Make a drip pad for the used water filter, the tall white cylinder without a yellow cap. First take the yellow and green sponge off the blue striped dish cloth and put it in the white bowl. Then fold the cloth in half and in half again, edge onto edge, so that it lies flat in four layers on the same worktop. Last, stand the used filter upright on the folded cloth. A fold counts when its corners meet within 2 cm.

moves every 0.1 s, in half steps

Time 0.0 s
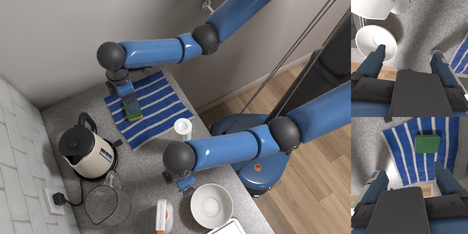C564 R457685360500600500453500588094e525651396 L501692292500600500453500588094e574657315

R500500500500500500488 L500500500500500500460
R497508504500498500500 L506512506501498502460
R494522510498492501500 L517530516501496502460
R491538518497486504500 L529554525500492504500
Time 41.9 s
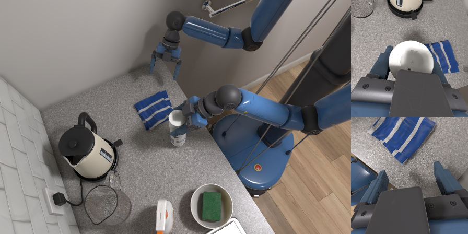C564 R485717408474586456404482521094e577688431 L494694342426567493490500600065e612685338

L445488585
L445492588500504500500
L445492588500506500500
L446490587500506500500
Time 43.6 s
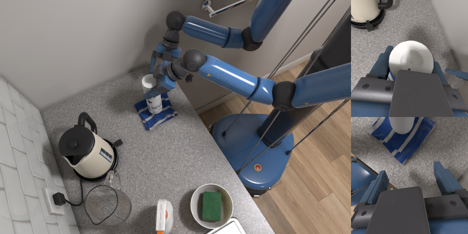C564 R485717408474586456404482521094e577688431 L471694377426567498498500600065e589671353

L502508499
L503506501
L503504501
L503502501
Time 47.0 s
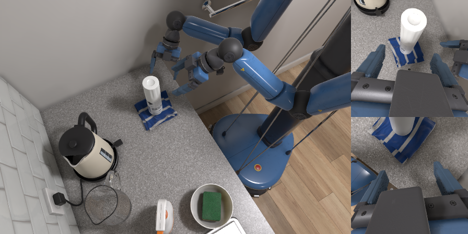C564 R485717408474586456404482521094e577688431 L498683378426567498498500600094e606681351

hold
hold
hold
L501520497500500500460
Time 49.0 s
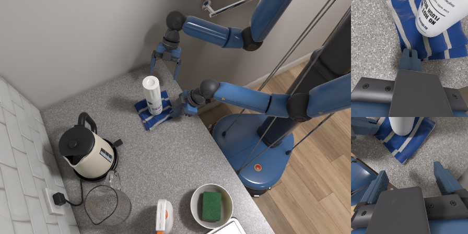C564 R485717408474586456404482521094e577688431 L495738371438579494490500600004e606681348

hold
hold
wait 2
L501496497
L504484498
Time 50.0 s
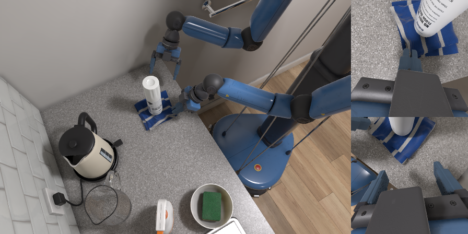C564 R485717408474586456404482521094e577688431 L498728371439579494490500600004e609683347

L541440505500500500540
L540448504500498500540
L531466504500498500540
L522482502500500500540
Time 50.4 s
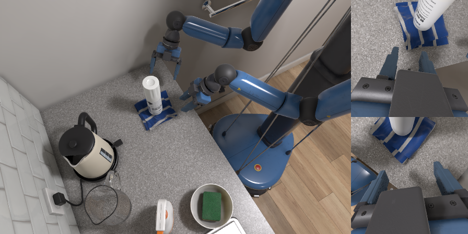C564 R485717408474586456404482521094e577688431 L506718372439579494490500599044e616685346

L510492502500500500540
L503498501500500500540
hold
L500500500
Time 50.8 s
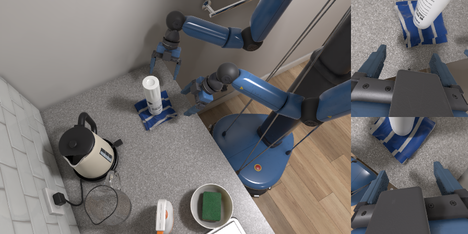C564 R485717408474586456404482521094e577688431 L508716373438579494490500599094e617685346

hold
hold
hold
hold
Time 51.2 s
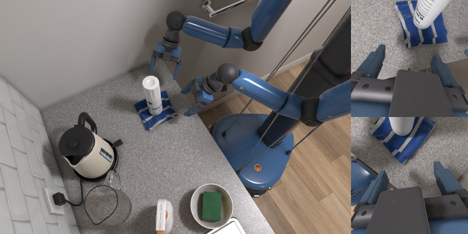C564 R485717408474586456404482521094e577688431 L508716373438579494490500599094e616685346

hold
hold
hold
hold
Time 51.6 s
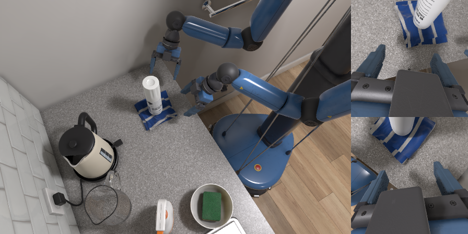C564 R485717408474586456404482521094e577688431 L508716373438579494490500599094e616685346

done
